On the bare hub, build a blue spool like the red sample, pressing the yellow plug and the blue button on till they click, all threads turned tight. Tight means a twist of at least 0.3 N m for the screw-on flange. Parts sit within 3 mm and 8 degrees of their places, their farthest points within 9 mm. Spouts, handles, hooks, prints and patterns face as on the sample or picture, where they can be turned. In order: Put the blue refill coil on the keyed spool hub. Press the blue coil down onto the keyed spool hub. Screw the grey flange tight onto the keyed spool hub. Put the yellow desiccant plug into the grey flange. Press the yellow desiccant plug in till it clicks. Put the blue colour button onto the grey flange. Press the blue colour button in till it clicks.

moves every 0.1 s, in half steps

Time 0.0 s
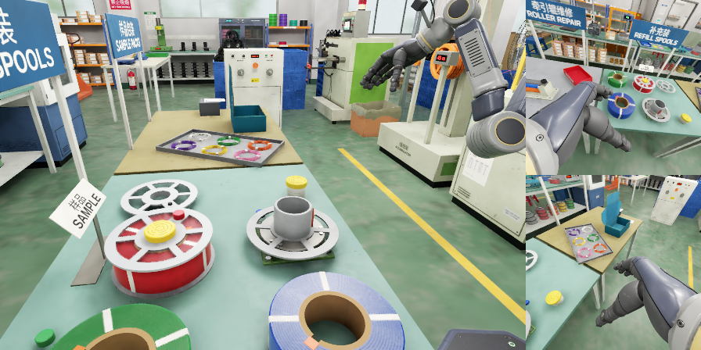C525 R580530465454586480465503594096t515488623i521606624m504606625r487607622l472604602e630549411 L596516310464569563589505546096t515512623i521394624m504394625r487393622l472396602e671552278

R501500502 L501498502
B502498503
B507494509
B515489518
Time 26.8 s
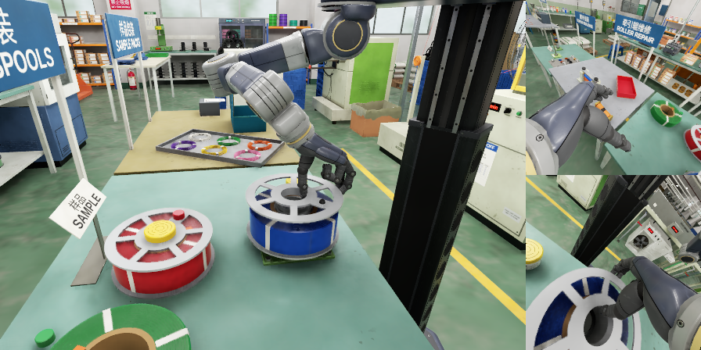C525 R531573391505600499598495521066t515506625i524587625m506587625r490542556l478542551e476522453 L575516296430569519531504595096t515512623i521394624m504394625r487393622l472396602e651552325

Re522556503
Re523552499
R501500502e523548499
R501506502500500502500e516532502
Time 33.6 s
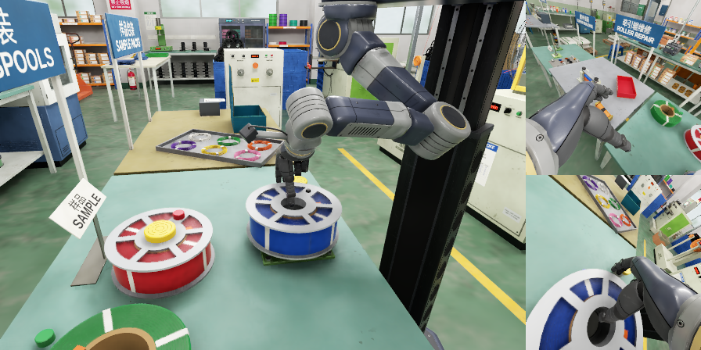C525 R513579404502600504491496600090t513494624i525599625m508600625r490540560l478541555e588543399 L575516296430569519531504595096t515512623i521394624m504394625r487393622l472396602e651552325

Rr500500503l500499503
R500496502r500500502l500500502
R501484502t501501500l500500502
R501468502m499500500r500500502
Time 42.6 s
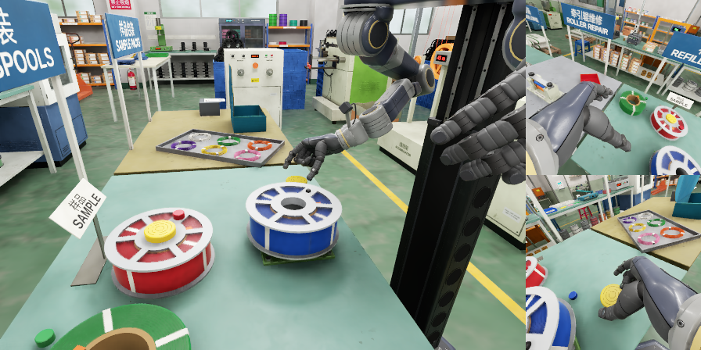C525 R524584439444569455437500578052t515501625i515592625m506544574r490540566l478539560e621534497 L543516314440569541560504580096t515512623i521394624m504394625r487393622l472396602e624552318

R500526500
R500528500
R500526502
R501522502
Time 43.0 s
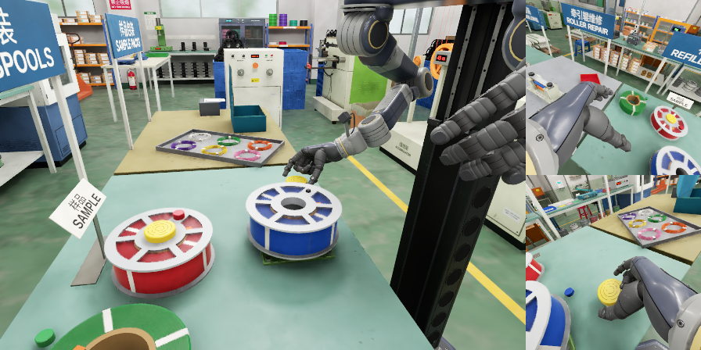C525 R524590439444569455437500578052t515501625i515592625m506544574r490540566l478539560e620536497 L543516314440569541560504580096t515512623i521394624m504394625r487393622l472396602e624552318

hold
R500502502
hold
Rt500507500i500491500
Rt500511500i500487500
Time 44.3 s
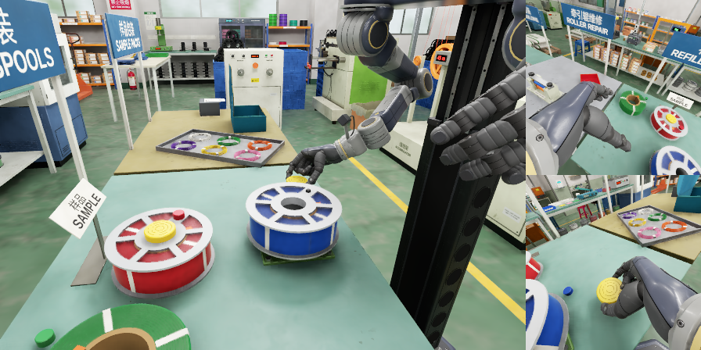C525 R524591439444569455437500578035t515511624i515579625m506544570r490540562l479539556e619536497 L543516314440569541560504580096t515512623i521394624m504394625r487393622l472396602e624552318

Rm500500497r500500497
Rm500500497r500500497l500500498
Rm500500497r500500497l500500498
R500488500
R500464498m500500497r500501498l500501498
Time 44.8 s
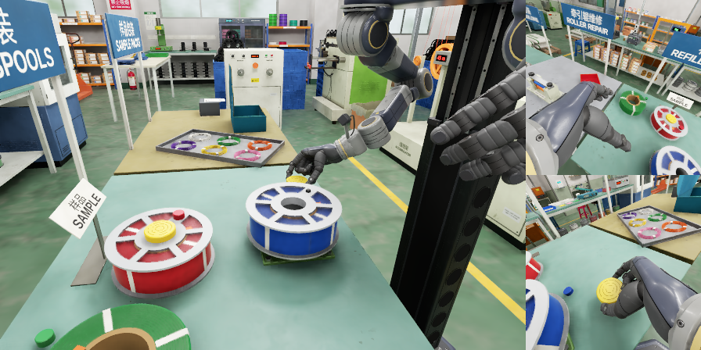C525 R524590439444569455437500578036t515511624i515579625m506544566r490540559l479539554e620536497 L543516314440569541560504580096t515512623i521394624m504394625r487393622l472396602e624552318

R498438491500498500500e494498515
R496416481500494500500e477512525
R492410465500488500500m500501498r499501499l500501499e460536521
R488418446500482500500e459558492
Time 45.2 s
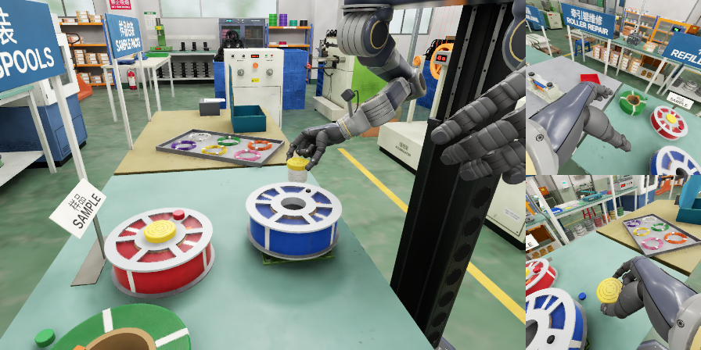C525 R524575435445570454435500576036t515511624i515579625m506544564r490541558l479540552e615539500 L543516314440569541560504580096t515512623i521394624m504394625r487393622l472396602e624552318

R486432429500476500500e465572459
R483446416500474500500r500501499l500501499e460582435
R482462405500470502500e446584423
R479476400500468502500e432578422
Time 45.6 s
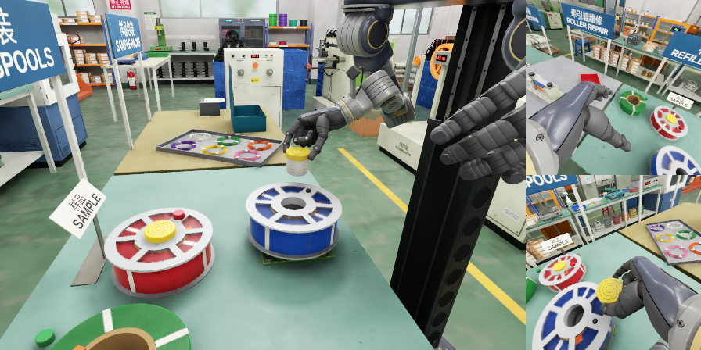C525 R520560415456570443420500561036t515511624i515579625m506545563r490542556l478542551e605557487 L543516314440569541559504580096t515512623i521394624m504394625r487393622l472396602e624552317

R478490402500468500500e420568430
R480502405498468500500e413556442
R484514420498472500500e429538460
R488524446500482500500e463516481
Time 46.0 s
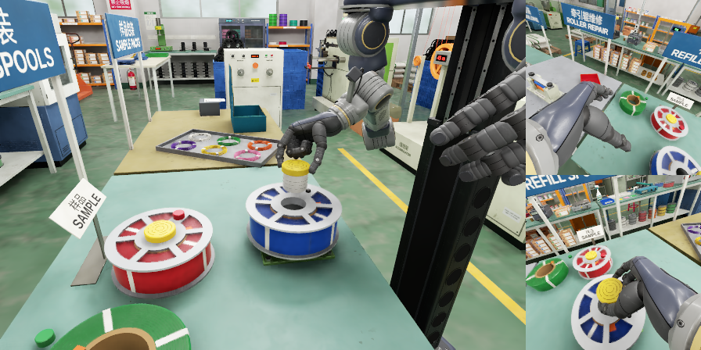C525 R517561393471570435409500541036t515511624i515579625m506545563r490542556l478542551e588569474 L543516314440569541559504580096t515512623i521394624m504394625r487393622l472396602e624552317

R494522472498490500500e489502495
R500510492498496500500
hold
hold
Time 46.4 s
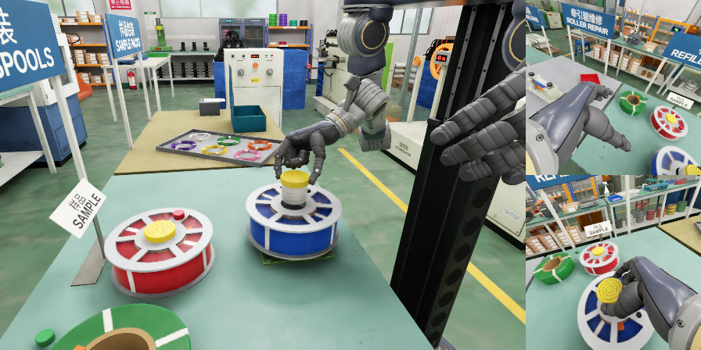C525 R516564389474570433407500537036t515511624i515579625m506545563r490542556l478542551e586570473 L543516314440569541559504580096t515512623i521394624m504394625r487393622l472396602e624552318

hold
R501506502
R501514504
R501520504
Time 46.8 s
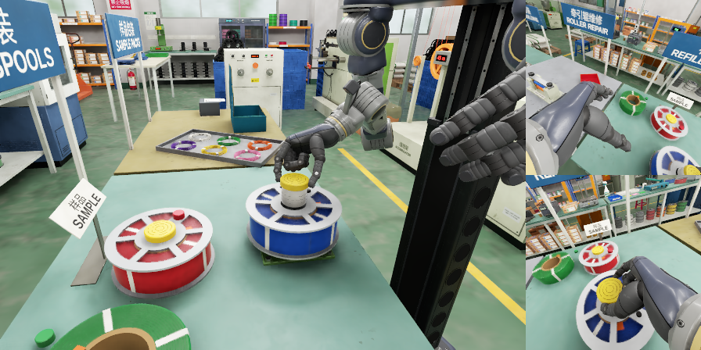C525 R516566389474570433407500537036t515511624i515579625m506545563r490542556l478542551e588569474 L543516314440569541560504580096t515512623i521394624m504394625r487393622l472396602e624552318

R501522504
R499522504498500501500
R501522502
R503522503500500500500
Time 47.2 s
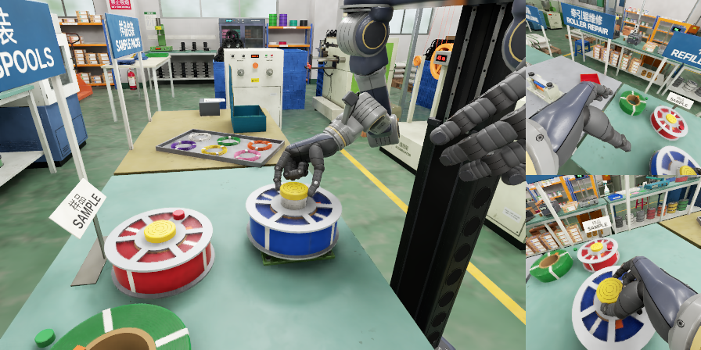C525 R516571389473569433407500536036t515511624i515579625m506545563r490542556l478542551e593567476 L543516314440569541560504580096t515512623i521394624m504394625r487393622l472396602e624552318

R501522502
R501522502
R501518504
R501510504
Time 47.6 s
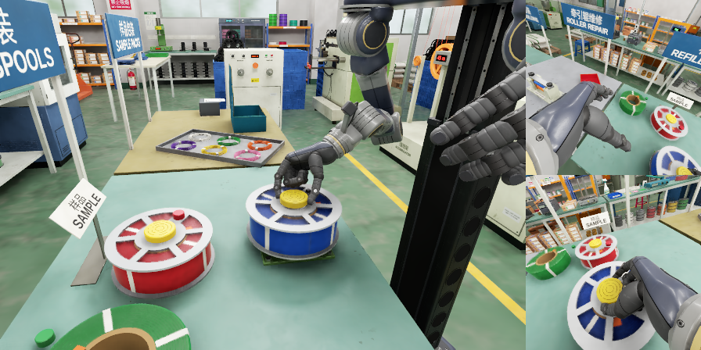C525 R516576390473569433407500537036t515511624i515579625m506545563r490542556l478542551e595566477 L543516314440569541560504580096t515512623i521394624m504394625r487393622l472396602e624552318

hold
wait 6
Rt500512499i501488499
Rt500499500i500499500
Rt500498500i500501500
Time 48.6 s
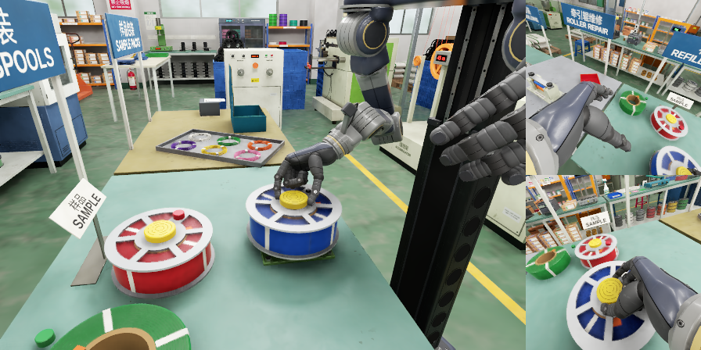C525 R516576390473569433407500537038t515510624i514580625m506545563r490542556l478542551e596565477 L543516314440569541560504580096t515512623i521394624m504394625r487393622l472396602e624552318

Rt500497500i500502500
Rt500497500i500503500
Rt500493500i500509500m500499503r500499502l500499501
Rt500495500m500499507r500497503l501497503
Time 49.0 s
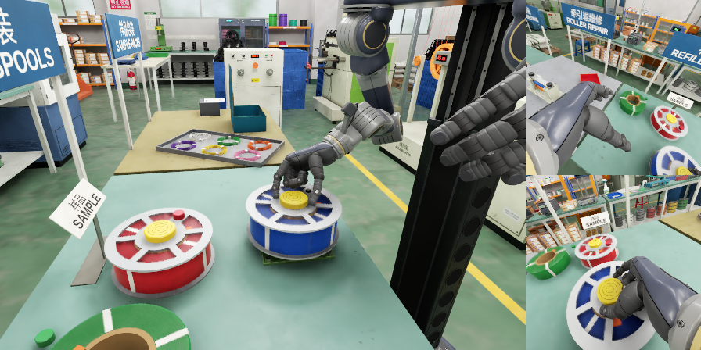C525 R516576390473569433407500537046t515504625i514587625m506544564r490541557l478541551e596565477 L543516314440569541560504580096t515512623i521394624m504394625r487393622l472396602e624552318

Rm500499509r500499506l500499504
Ri501502500r500499504l500499503
Rm500500505r500500503l501499506
R501490502r500500502
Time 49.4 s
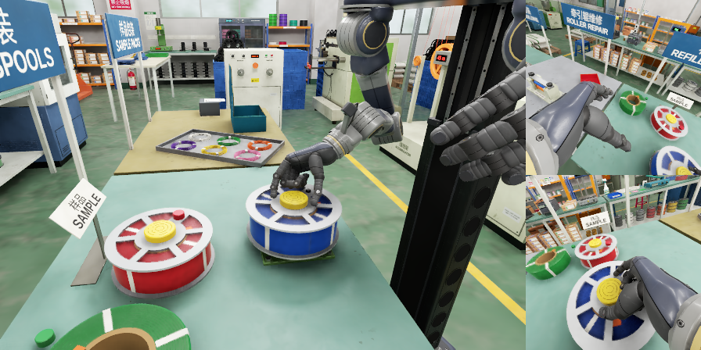C525 R516576390474569433407500537049t515503624i515590625m506543573r490540562l479539557e596565477 L543516314440569541560504580096t515512623i521394624m504394625r487393622l472396602e624552318

R504472501r500500502
R513466497499500494500r500500502
R529474490497500487500r500500502
R541486485498500483500r500500502
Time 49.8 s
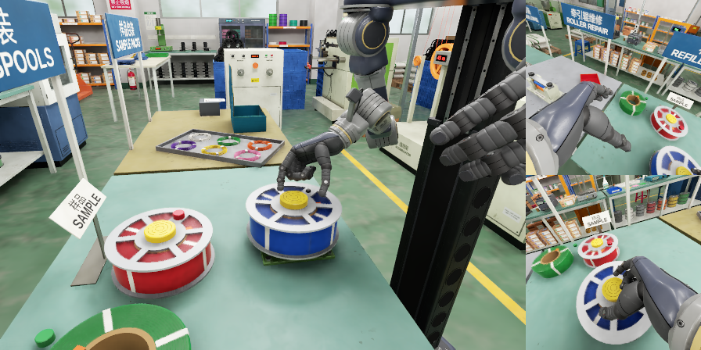C525 R519570388477570432407505537049t515503624i515591625m506543574r490540564l479539559e592568475 L543516314440569541560504580096t515512623i521394624m504394625r487393622l472396602e624552318

R543494486498500483500
R531502491499498487500
R515514497499498494500
R504520501
